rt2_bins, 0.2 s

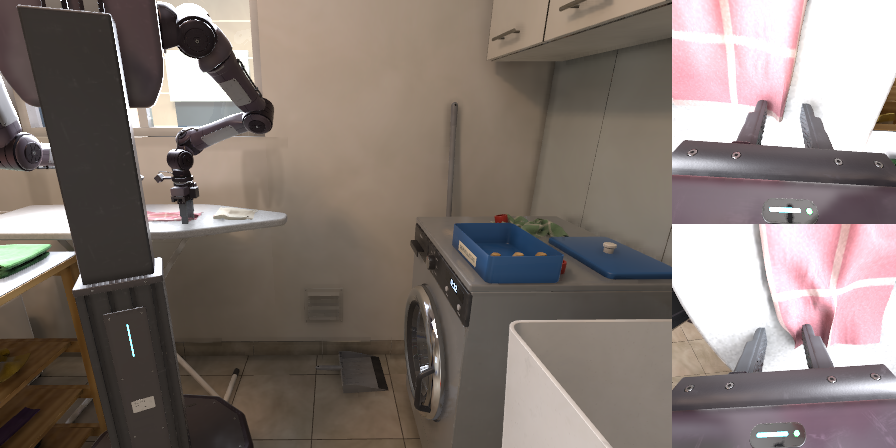R 365 -166 43, 1 0 -100, 89 -46 1, 40. L 478 52 43, 0 0 -100, -89 45 0, 38. Base. Camera -966 -122 407, 86 -41 -30, -43 -90 0

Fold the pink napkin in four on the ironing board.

0 129 128 128 128 128 128 181 129 128 127 128 128 128 180 128 128 128
